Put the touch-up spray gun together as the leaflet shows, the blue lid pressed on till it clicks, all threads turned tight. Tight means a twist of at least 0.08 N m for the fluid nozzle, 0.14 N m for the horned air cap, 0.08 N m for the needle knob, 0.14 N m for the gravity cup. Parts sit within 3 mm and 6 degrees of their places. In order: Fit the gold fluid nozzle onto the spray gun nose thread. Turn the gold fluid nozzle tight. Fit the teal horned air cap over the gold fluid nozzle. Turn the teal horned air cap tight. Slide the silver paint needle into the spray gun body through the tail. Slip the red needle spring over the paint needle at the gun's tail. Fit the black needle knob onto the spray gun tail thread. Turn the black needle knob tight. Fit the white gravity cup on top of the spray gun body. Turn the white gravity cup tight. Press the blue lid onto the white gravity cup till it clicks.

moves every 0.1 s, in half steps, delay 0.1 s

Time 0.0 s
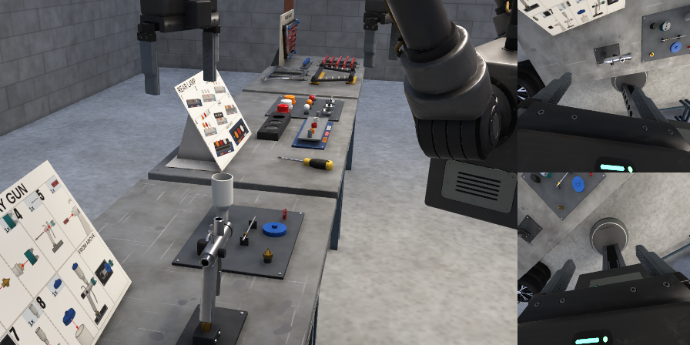C521 R564549541500600500559500581110e618471582 L471544452500600500559500581110e529479424

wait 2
L501500498
L501498492502500501500
L500498487506498502500
L501498481508498503500
L501500475508498503500e515504471
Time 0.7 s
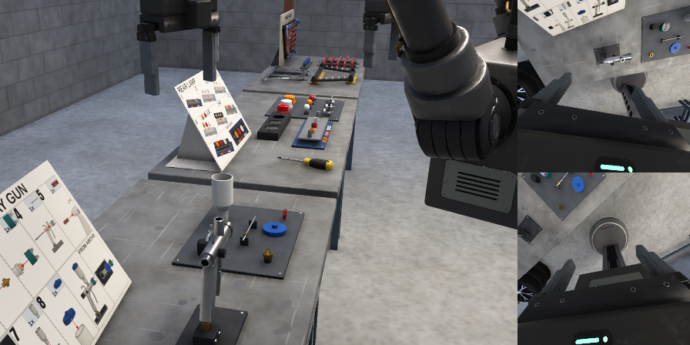C521 R564549541500600500559500581110e618471582 L471543450499600503558498581110e530480420

L500500472508496503500e519504466
L502500471511496504500e518510458
L503502469513498505500e521516450
L502504465513498505500e522520446
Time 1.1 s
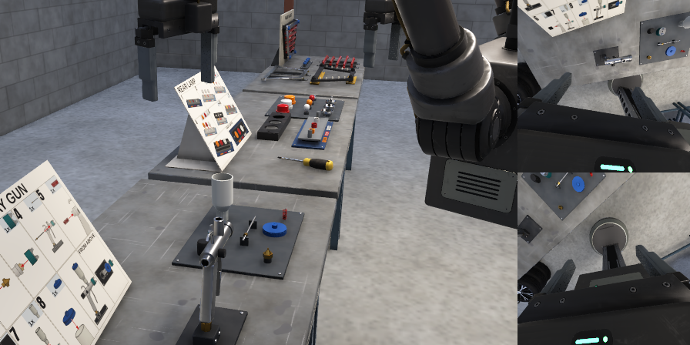C521 R564549541500600500559500581110e618471582 L472544444496599510557494582110e534482411

L502508465515498506500e522524442
L502512467519498507500e524530436
L504516467519498505500e524536434
L502518471521498506500e522542434
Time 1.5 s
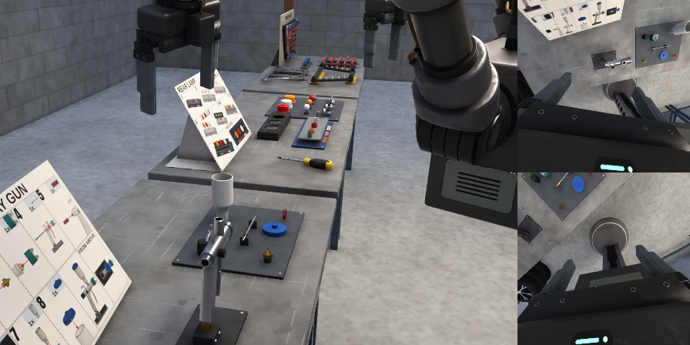C521 R564549541500600500559500581110e618471582 L472545438492598520556487582110e537486401

L502524477523500506500e521550433
L502528484526502505500e518558434
L501530492526504505500e515562437
L499530502527504508500e511568440
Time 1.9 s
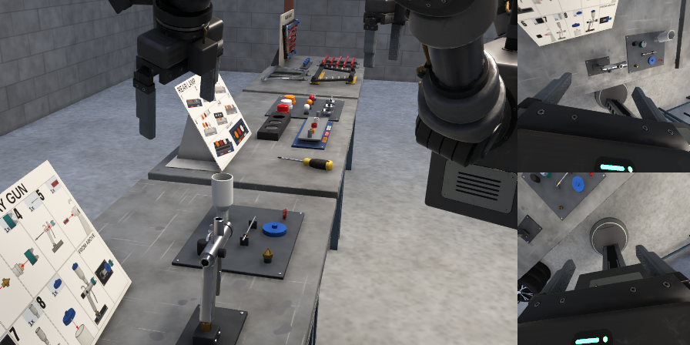C521 R564549541500600500559500581110e618471582 L472551432488591539557474578110e542500384

L500532513529506509500e508576443
L501530526531510507500e500582449
L500528540531512507500e493584457
L497524554533514508500e483588466
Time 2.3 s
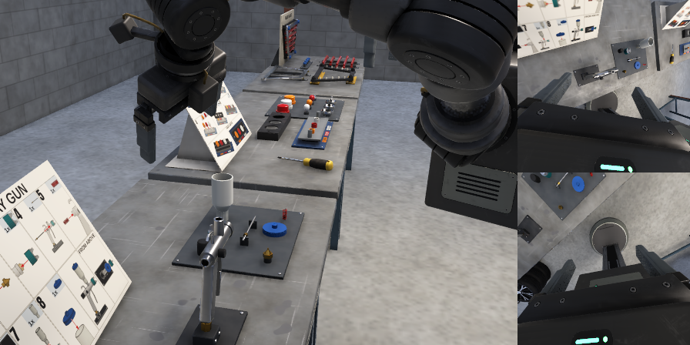C521 R564548541500600500559500581110e618471582 L472557435486581557562463569110e543513375

L498516570535518509500e476590474
L503508584536520507500e465588485
L512504590534520500500e457586495
L524508590532524488500e444586507
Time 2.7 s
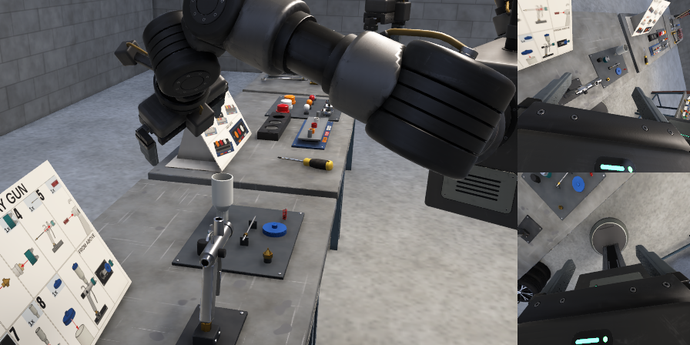C521 R564548541500600500559500581110e618471582 L473561452492561579573450547110e536536369

L538514587527526474500e437576521
L546518583518528464500e428566533
L553514581508532460500e420552549
L559504582502536460500
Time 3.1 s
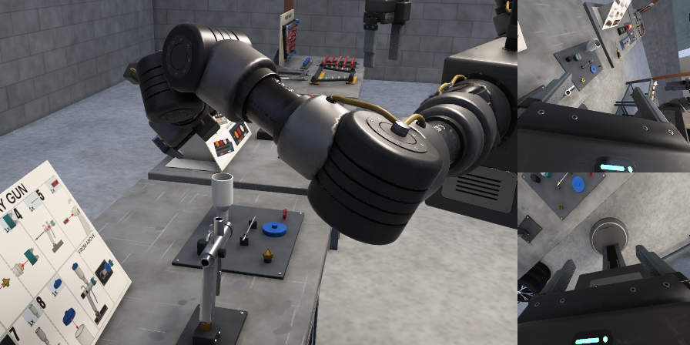C521 R564549541500600500559500581110e618471582 L481564470519546587567429523110e520551376

L563496577497538463500e419526564
L565488571491538467500e424506572
L567478565484538473500e426488579
L562480557479534482500e435474578
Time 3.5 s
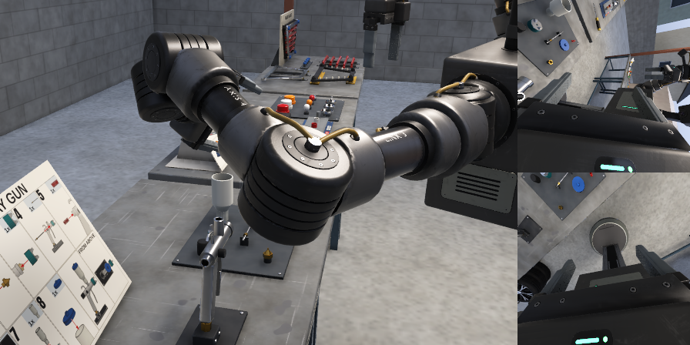C521 R564549541500600500559500581110e618471582 L494563486554539575550414510110e503553391

L551488551479530494500e448456572
L541498545479526509500e460442568
L530508539483522522500e471440560
L522514532484518531500e482436555
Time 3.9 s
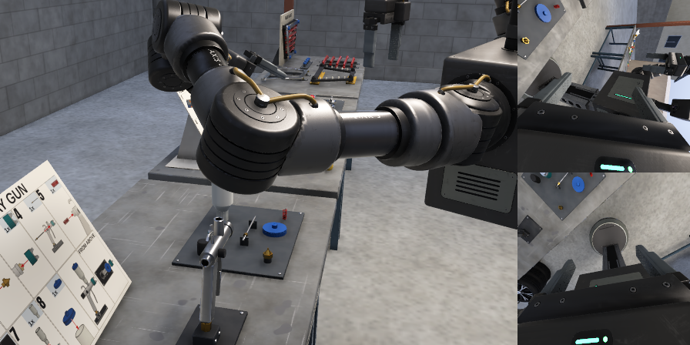C521 R564549541500600500559500581110e618471582 L505561497567550555552416512110e494542406

L515516523484516532500e491430548
L508514512483516534500e499426542
L502512505483514534500e507422539
L496508499481512534500e513422535
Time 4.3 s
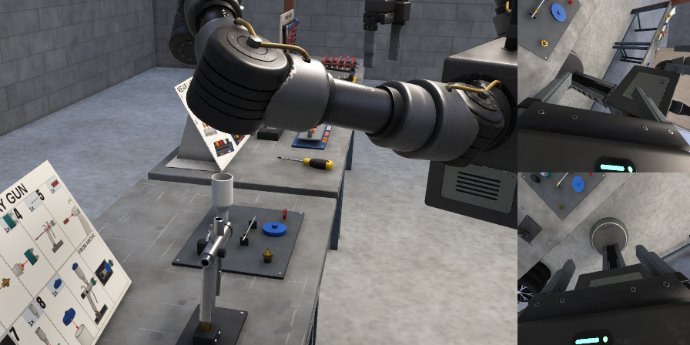C521 R564549541500600500559500581110e618471582 L507564501559571540572432514110e494526415

L493504491481510534500e519424530
L486500486481508534500e525426524
L482496480482506532500e531428520
L481494476483504530500e534432517
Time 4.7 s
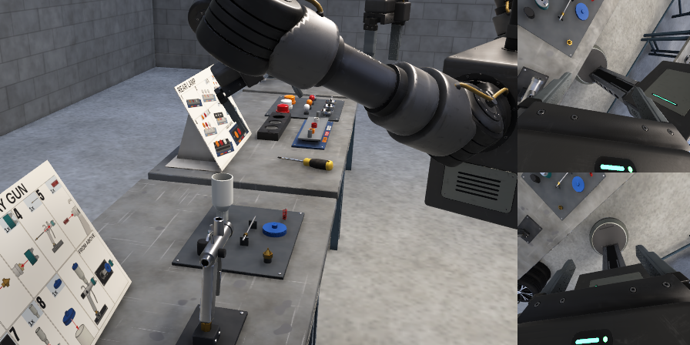C521 R564549541500600500559500581110e618471582 L505565499541587525587454516110e499511421

L481492472483502530500e536438511
L479488471483502528500e537444509
L477484470485502524500e537448509
L479482469486500520500e537452505
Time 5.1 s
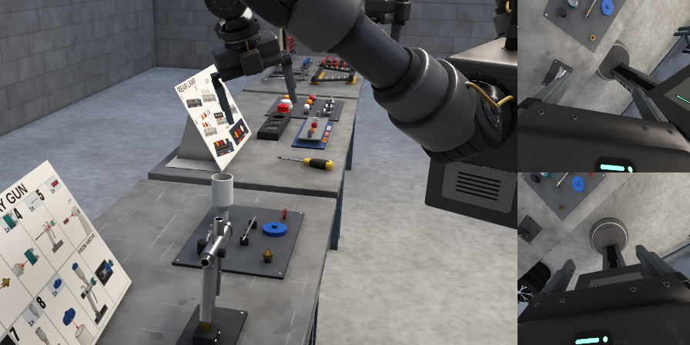C521 R564549541500600500559500581110e618471582 L500563493522597514595475519110e507498423

L481482470488498521500e535458502
L485484471489498519500e533466502
L486484474490500515500e531470503
L487484476491500512500e527474502
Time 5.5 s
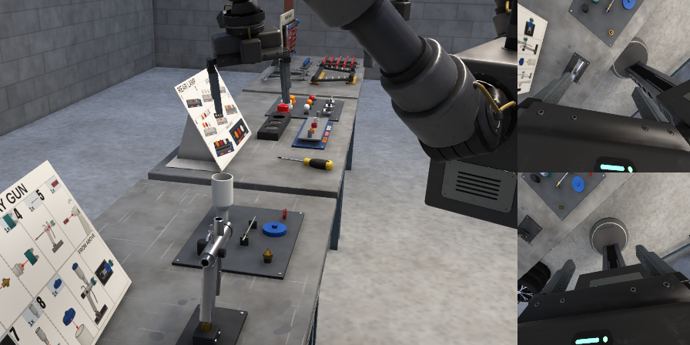C521 R564549541500600500559500581110e618471582 L497559486508600505597491521110e514491423

L490486481494498511500e523478500
L493492485495498509500e517484500
L495494490495498507500e513490500
L496496492e508494501
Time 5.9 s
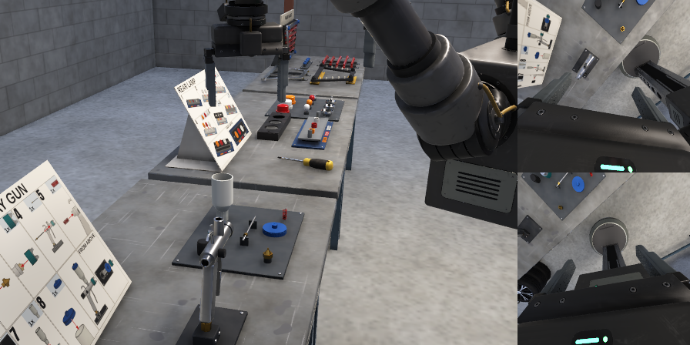C521 R564549541500600500559500581110e618471582 L495557482501600501597499523110e518487423

hold
hold
hold
B501500503
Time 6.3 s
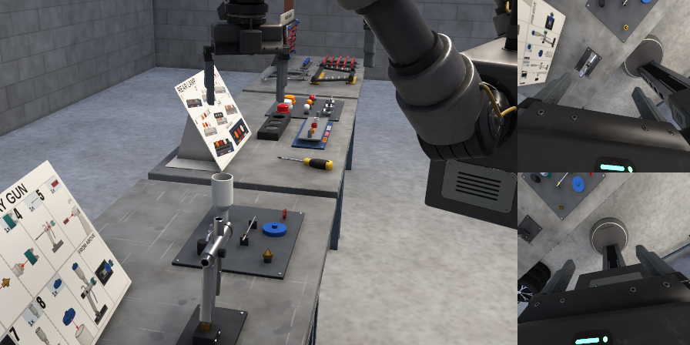C521 R564549541500600500559500581110e618471582 L494556481500600500597500523110e518487423

B503500514
B505500531
L499500497 B508500547
R498500495 B510501559
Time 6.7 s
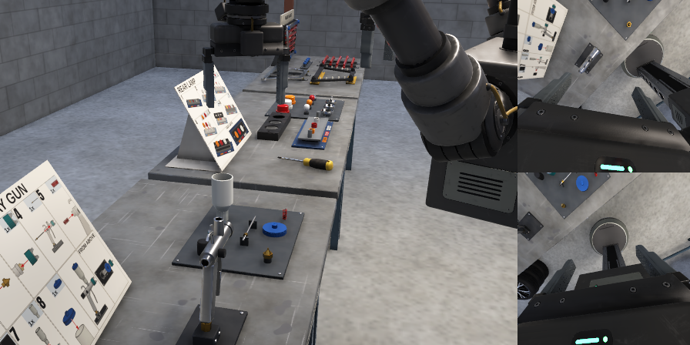C521 R560549538500600500554500584110e614471582 L494556475500600500596500529110e521487419

B512501565
B512501567
B512501566
L502498501 B511501558
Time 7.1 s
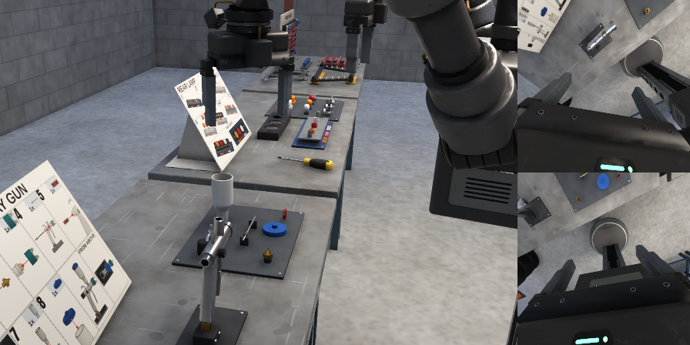C521 R548549526500600500537500593110e593471580 L496556451500600500588500547110e533487402

B509500548
B506500533
L501500503 B503500516
R502500505 L500500504
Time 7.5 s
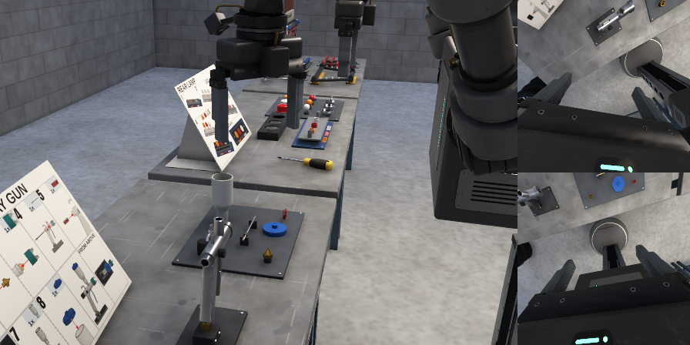C521 R542549517500600500524500597110e577471576 L500556435500600500581500558110e545487391

hold
L500498504
hold
hold
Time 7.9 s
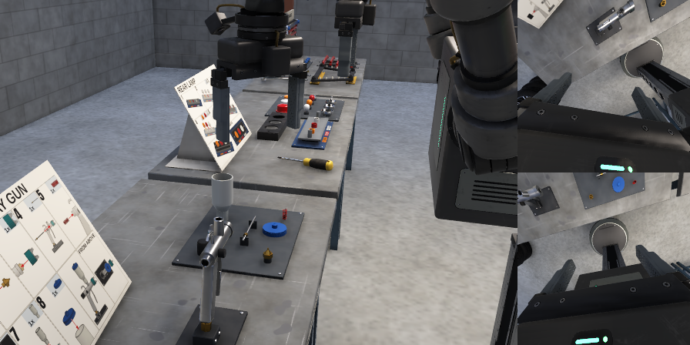C521 R542549518500600500524500597110e577471576 L500556437500600500581500558110e544487391

hold
hold
hold
R496514500500504500460
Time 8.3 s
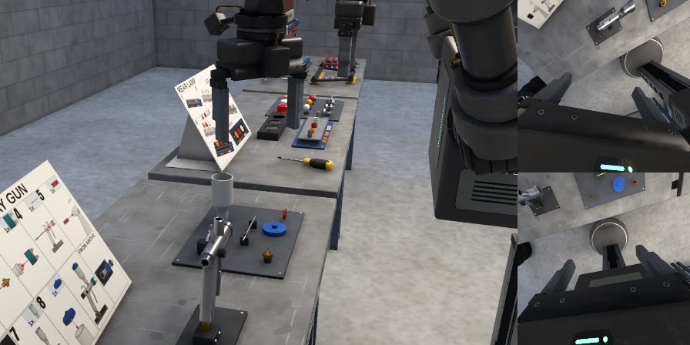C521 R542549518500600500524500597110e577471576 L500556436500600500581500558110e544487391

R489534500500510500460
R477562500500520500460
R466586500500526500460
R460604500500532500460
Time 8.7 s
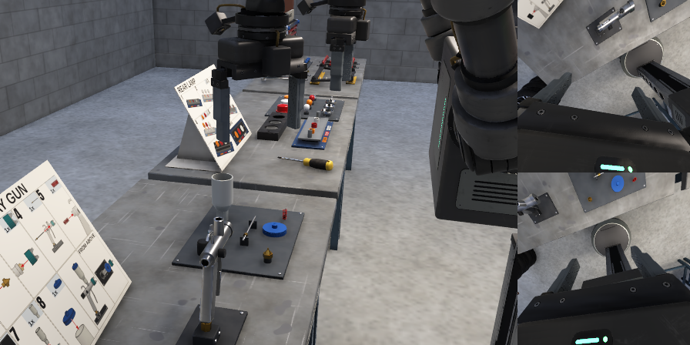C521 R538561518500600500537500593079e567476576 L500556436500600500581500558110e545487391

R459608502500534500466
R461612503500534500500
R461610501499534502500
R460610500499534502500e435564480
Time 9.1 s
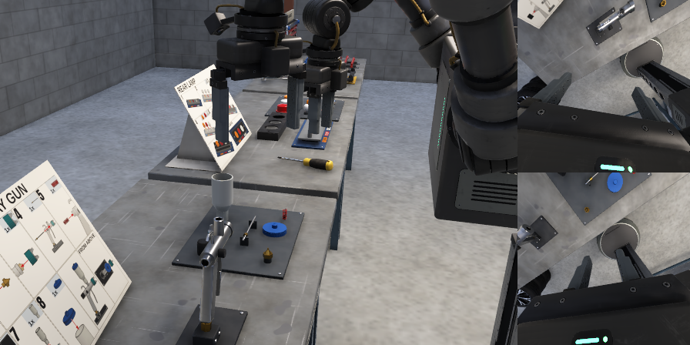C521 R529585518500600500559500581045e551490573 L500556436500600500581500558110e545487391

R460608500499534502500
R460610500499534502500
R460610500500534500500
R457610501500534500500
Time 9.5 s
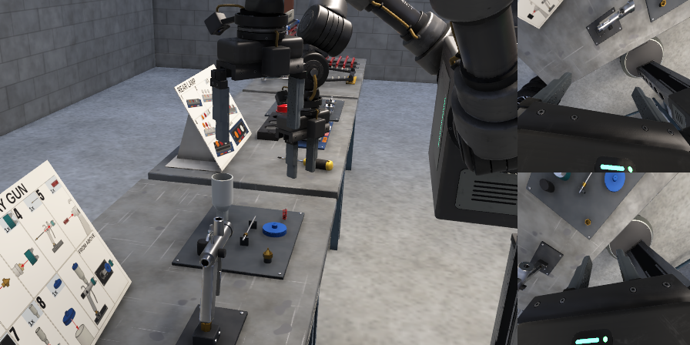C521 R520608518501600500577499563045e538506569 L500556436500600500581500558110e545487391

R457610501499534502500
R461606501499534502500
R463600501499532502500
R468584501499526502500
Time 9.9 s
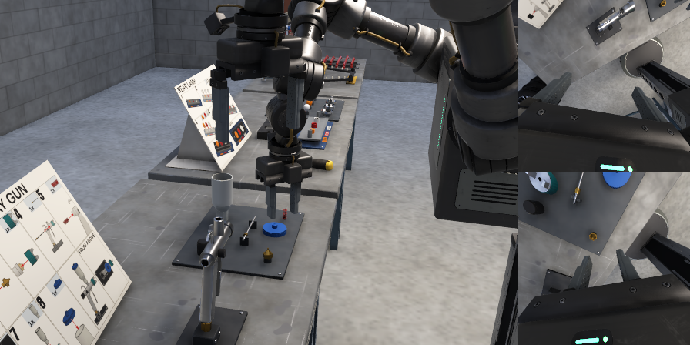C521 R513629518501600500590499545045e530521566 L500556436500600500581500558110e544487391

R474566501499520502500
R483544500499514502500e487550500
R489526500500510500500e491538501
R496512500e495522502
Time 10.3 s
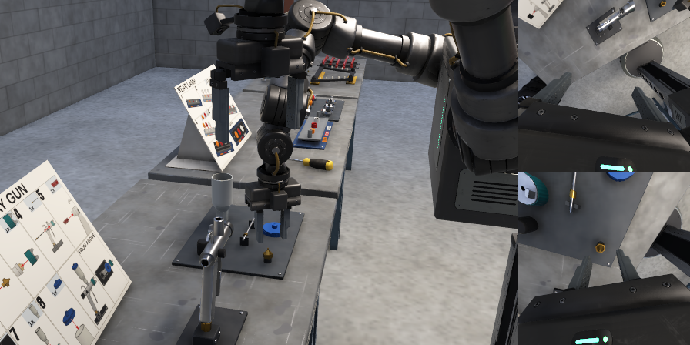C521 R508642518500600500595500531045e525536565 L500556436500600500581500558110e545487391

hold
hold
hold
hold
R497504501
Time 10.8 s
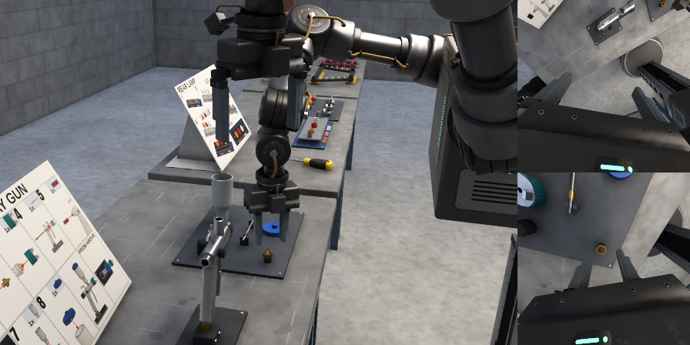C521 R508643518500600500595500531045e525537565 L500556436500600500581500558110e544487391

R496512500499498502500
R495520502
R495526502500498500500
R496530500
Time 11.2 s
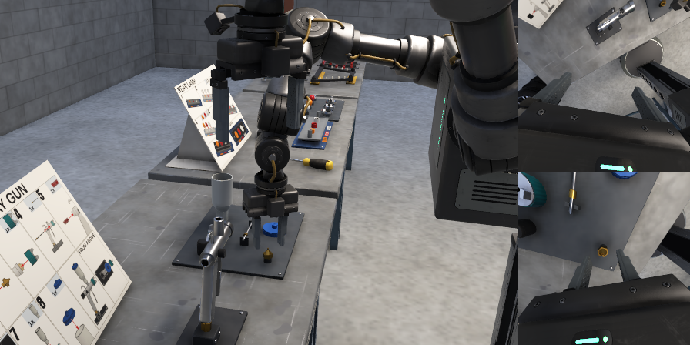C521 R507646518500600500595500532045e525539565 L500556436500600500581500558110e544487391

R498528499e496530500
R500520500e496530505
R502514501e497526509
hold
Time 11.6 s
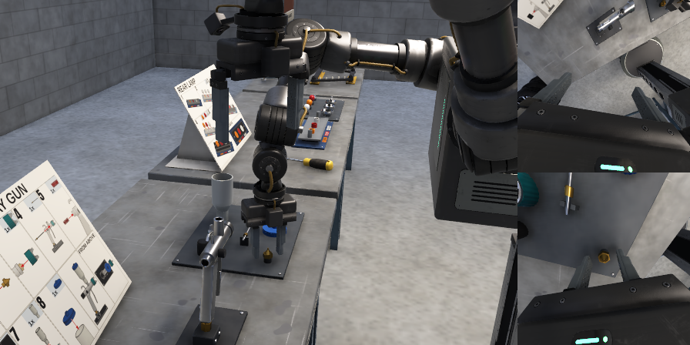C521 R506651518500600500595500532045e524546566 L500556436500600500581500558110e545487391

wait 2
R500500500500500500460
R500500500500500500460
R499500502500500500460
R499500502500500500460
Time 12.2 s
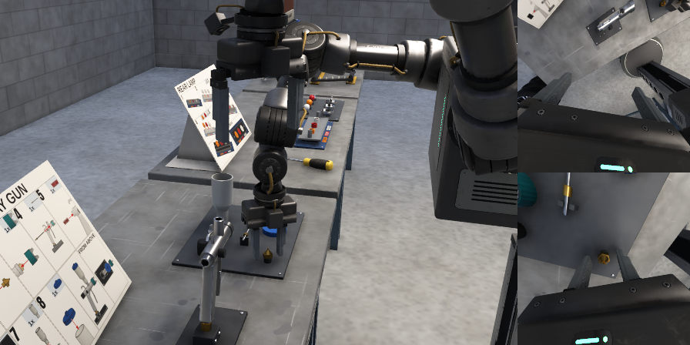C521 R506652518500600500595500532042e524547566 L500556436500600500581500558110e544487391

R500498500500500500473
hold
hold
R500500500
hold
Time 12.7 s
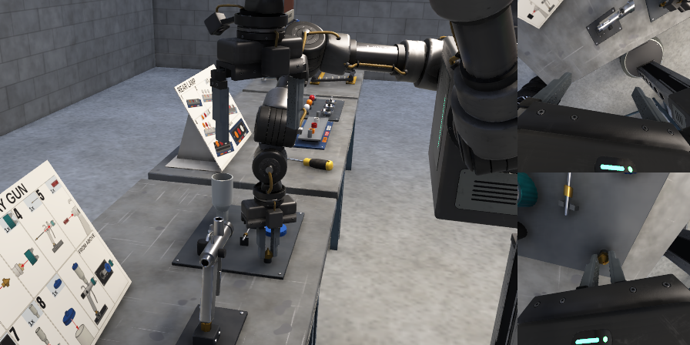C521 R506652518500600500595500532018e524546566 L500556436500600500581500558110e544487391

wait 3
R500492500
R500482500
R500466500
R499454497497500501500
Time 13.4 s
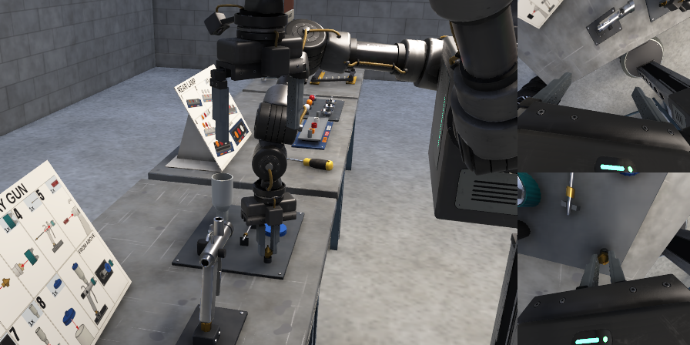C521 R506648518500600500595500532018e524544566 L500556436500600500581500558110e544487391

R495452492488498504500
R492458482476496506500
R484464473461496507500
R480470463450494509500
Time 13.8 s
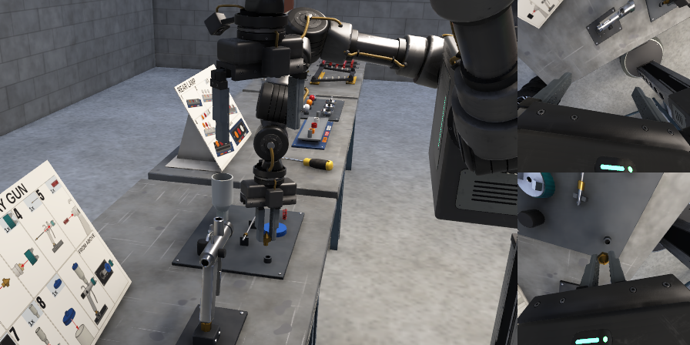C521 R504639514496599483594509533018e525540577 L500556436500600500581500558110e544487391

R475472459444494513500
R474472456441494515500
R474470456441494515500
R475468457441494516500
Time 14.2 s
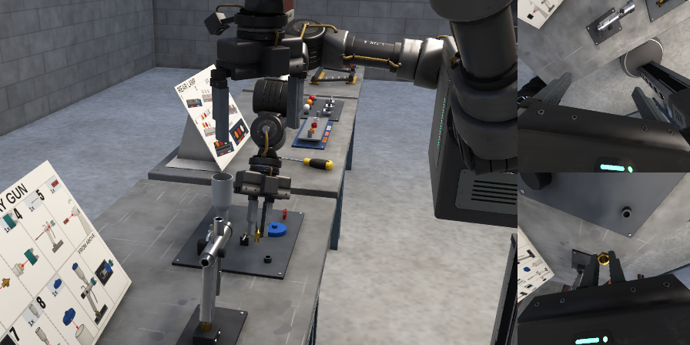C521 R499632505489583445590532529018e528550597 L500556436500600500581500558110e544487391

R475468457441496516500
R477468459441496516500
R474466461441496516500
R473464462442498519500
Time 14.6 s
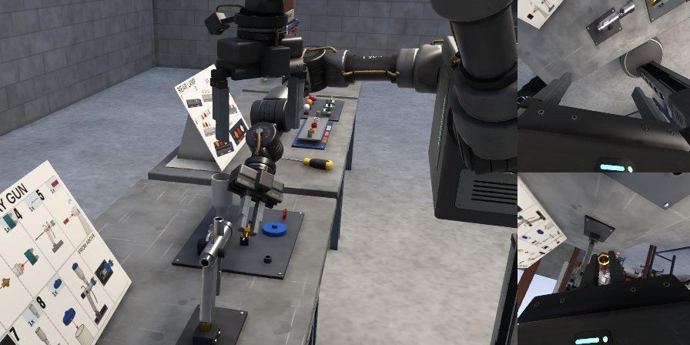C521 R494625496483551416584552514018e534569608 L500556436500600500581500558110e544487391

R477466464444498520500e524594505
R480466467444498518500
R483470472452500514500
R486478480462500511500
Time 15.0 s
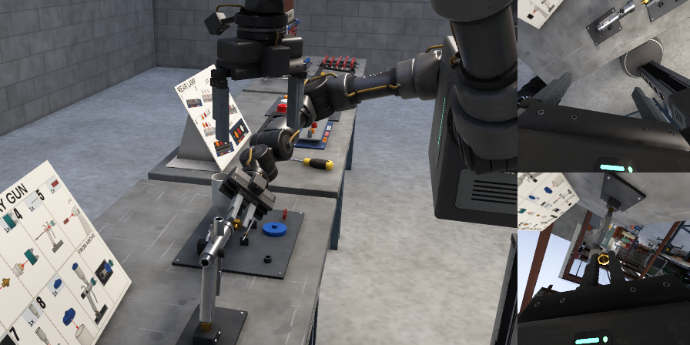C521 R489618490480513403577563493018e538588607 L500556436500600500581500558110e544487391

R490484486476500508500
R495492490485500505500
R498494495
hold
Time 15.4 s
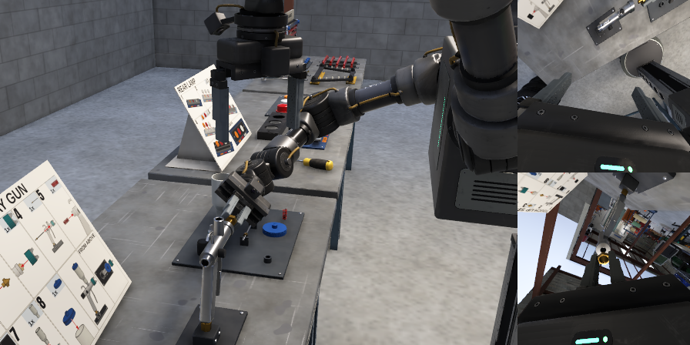C521 R487616488480500402574565485018e539594604 L500556436500600500581500558110e544487391

hold
hold
R500502494
R499502487499500502500
R498502482501500513500
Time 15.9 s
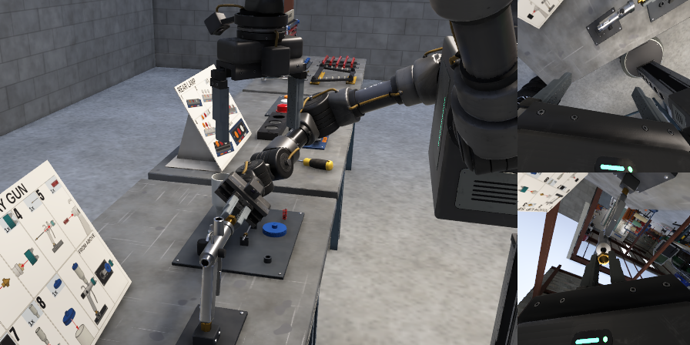C521 R487616487480500402574565485018e539595603 L500556436500600500581500558110e544487391

R497500480505500525500
R497500484509502540500
R498500489510502548500e485478488
R499500491508500541500e481472487
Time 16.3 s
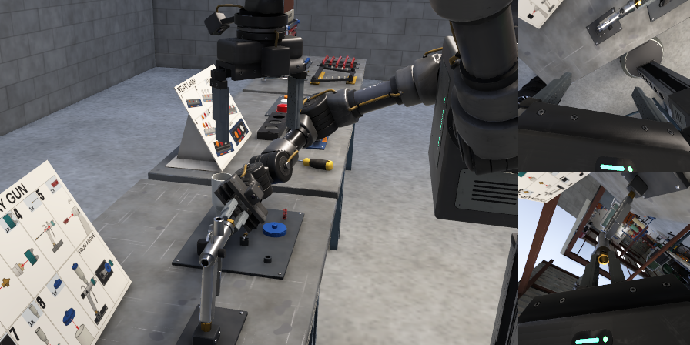C521 R487616483479500402561578487018e538594600 L500556436500600500581500558110e544487391

R497500490507498528500e481472482
R496500488503500514500e485476484
R497500486
R497500486500502489500
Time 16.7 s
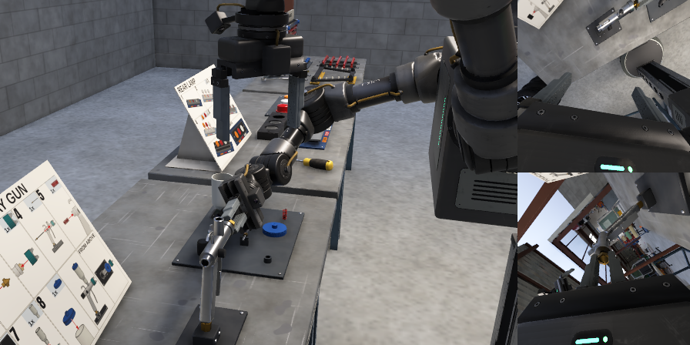C521 R487616483480499402542590490018e534588598 L500556437500600500582500558110e544487391

R497500486495500473500
R497500486487500438500
R499500487480500403500
R499498487476500387500
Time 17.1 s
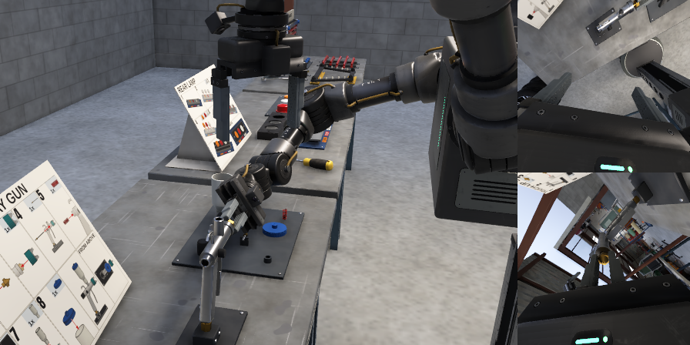C521 R486616483480500402568572486018e536591599 L500556437500600500582500558110e544487391

R500498487473500383500
R502500494475500384500
R503498497477500385500
R503498497475500384500
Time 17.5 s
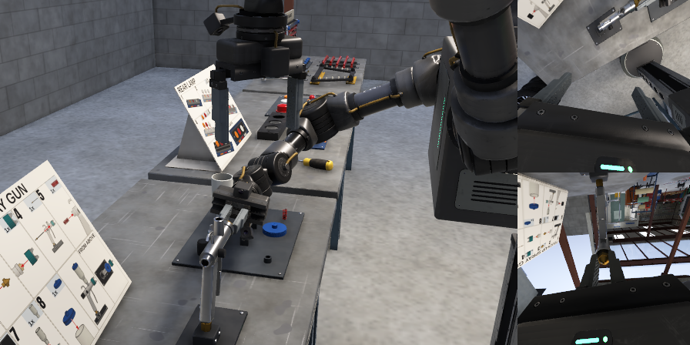C521 R486616482479500402598505479018e538597599 L500556436500600500581500558110e545487391

R503500499475500384500
R503500499475500384500
R503500499475500384500
R503500499475500384500
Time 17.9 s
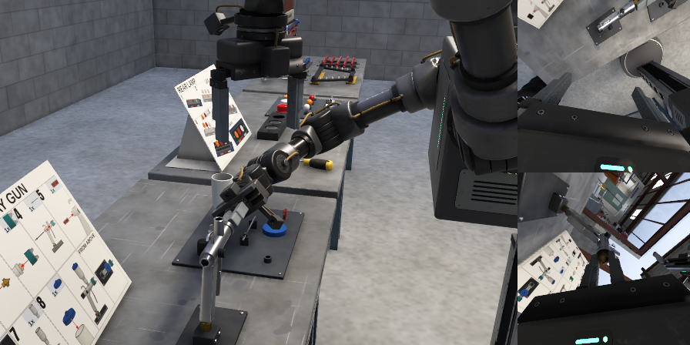C521 R486616482479500402567427486018e543605598 L500556436500600500581500558110e545487391

R503500499476500387500
R503500499476500387500
R503500499477500385500
R503502499476498387500
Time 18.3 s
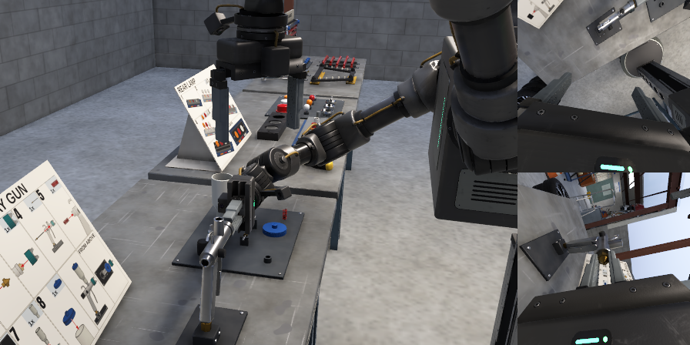C521 R486616482478500402478403505018e547613594 L500556436500600500581500558110e544487391

R503502499474500386500
R503502499477500385500
R503502499477498385500
R503502499476498387500
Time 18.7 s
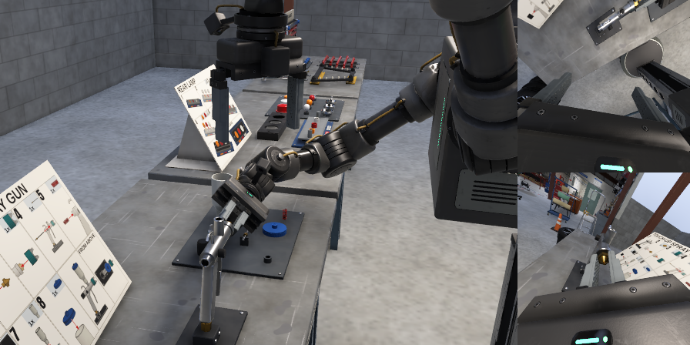C521 R486616482479500402413454519018e550619589 L500556436500600500581500558110e544487391

R503502499477500385500e510516480
R503502499477500385500
R504502500476498387500
R504502500476498387500e509518476
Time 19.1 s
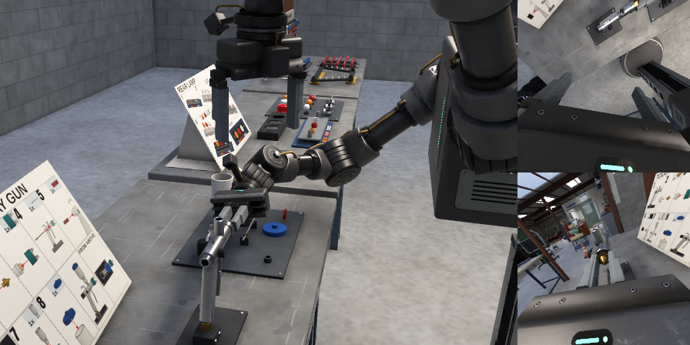C521 R486616482479500402406527521018e552622586 L500556436500600500581500558110e544487391

R504502500476498387500
R504502500476500387500
R504502500476500387500
R504502500476498387500
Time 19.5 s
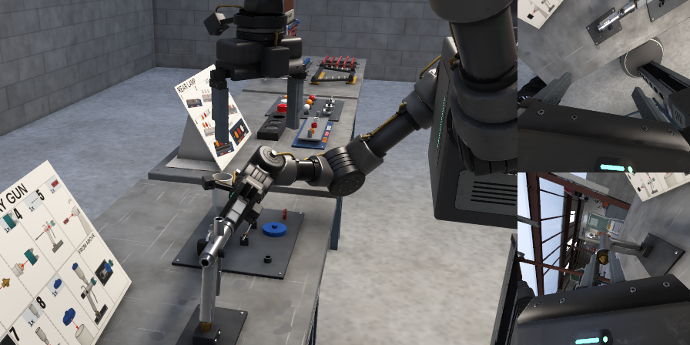C521 R486616482479500402468595507018e555626578 L500556436500600500581500558110e545487391

R504500500475498384500
R504500500474500386500
R504500500478500394500
R504500500484498432500
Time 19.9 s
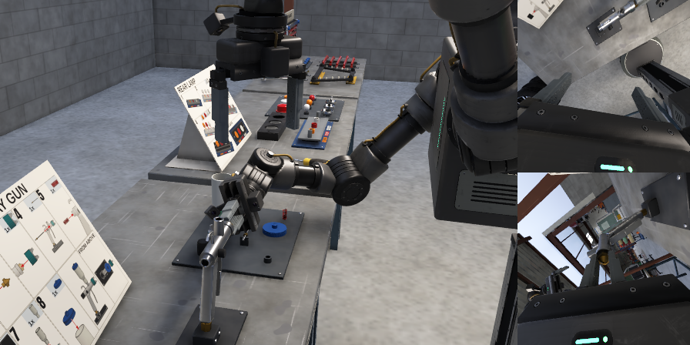C521 R486616482479500402550586489018e557629571 L500556436500600500581500558110e545487391

R504500500495498475500
hold
hold
R504500500499500502513
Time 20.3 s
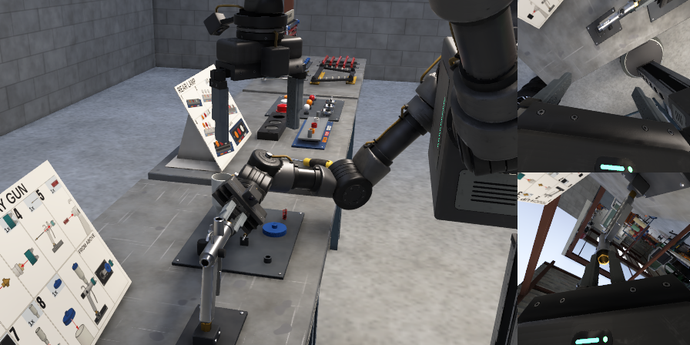C521 R486616482479500402566573486018e557629570 L500556436500600500581500558110e545487391

hold
hold
hold
hold
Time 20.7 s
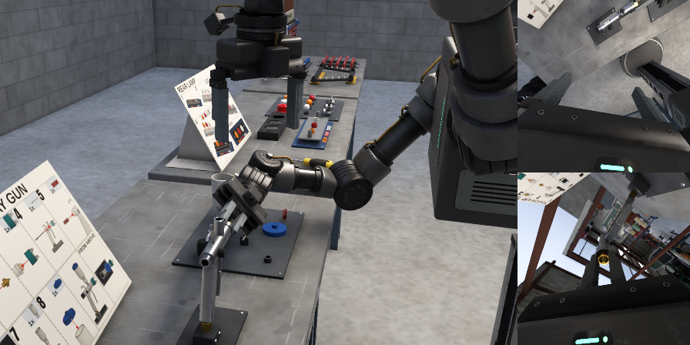C521 R486616482479499402566573485021e557629569 L500556436500600500581500558110e545487391

hold
R500498500503498510500
R500498500512500549500
R499500502519500592500
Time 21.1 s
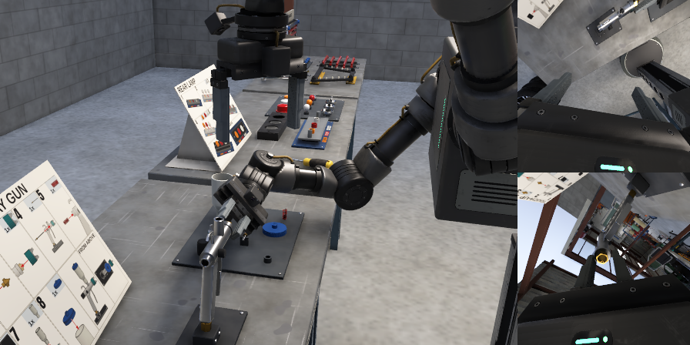C521 R486616482480500402561578487031e557629571 L500556436500600500581500558110e545487391

R499500502523500615500
R500500500524500620500
R500500500525502618500
R500500500524502620500
